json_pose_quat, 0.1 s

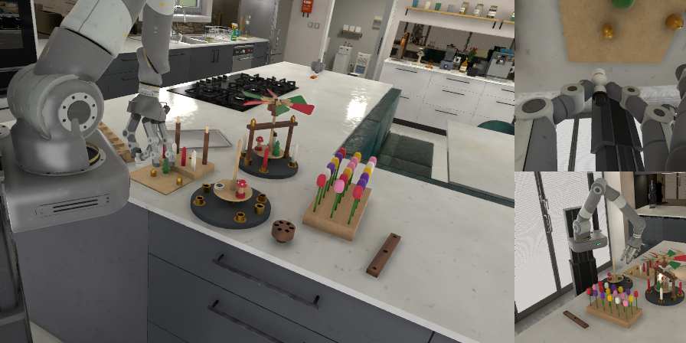R 306 317 98, -20 -16 -97, 43 -90 6, 12, tips 0 -20 175, 30 100 174, 0 16 178, -30 97 175. Base. Camera -23 -698 569, 56 71 -43, 82 -56 14
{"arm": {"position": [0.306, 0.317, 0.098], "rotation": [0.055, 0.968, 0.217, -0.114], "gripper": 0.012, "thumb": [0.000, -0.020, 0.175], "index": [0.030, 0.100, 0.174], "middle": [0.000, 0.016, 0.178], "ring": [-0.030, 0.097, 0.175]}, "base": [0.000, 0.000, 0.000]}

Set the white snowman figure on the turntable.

{"arm": {"position": [0.331, 0.283, 0.117], "rotation": [0.068, 0.935, 0.331, -0.106], "gripper": 0.000, "thumb": [0.000, -0.011, 0.172], "index": [0.030, 0.098, 0.175], "middle": [0.000, 0.003, 0.173], "ring": [-0.030, 0.094, 0.176]}}
